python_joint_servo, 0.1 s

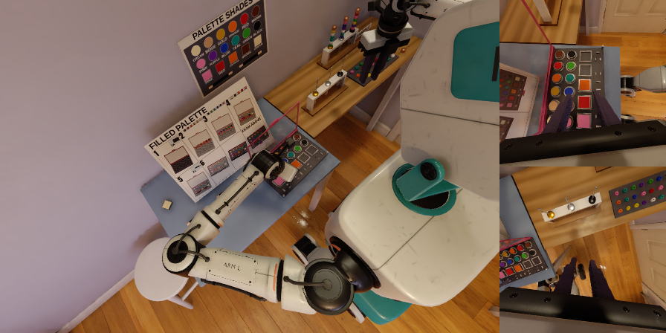R joints 119 67 -98 108 -73 104 -114, 400 -340 231, 0 1 -100, -41 -91 0, 30. L joints 82 44 -91 125 78 -60 6, 381 35 67, 12 -45 -89, -97 -25 0, 50. Torso joints 281. Base. Camera 115 289 857, 41 -16 -90, -60 -79 -13
right.servo_j([2.077, 1.175, -1.709, 1.881, -1.276, 1.821, -1.983])
right.gripper.move(0.030)
left.servo_j([1.425, 0.773, -1.589, 2.177, 1.369, -1.050, 0.106])
left.gripper.move(0.050)
torso.move(0.281)
base.move(0.000, 0.000, 0.000)

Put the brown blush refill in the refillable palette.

right.servo_j([2.079, 1.173, -1.708, 1.878, -1.275, 1.824, -1.984])
left.servo_j([1.505, 0.818, -1.598, 2.131, 1.429, -1.193, 0.207])
torso.move(0.279)
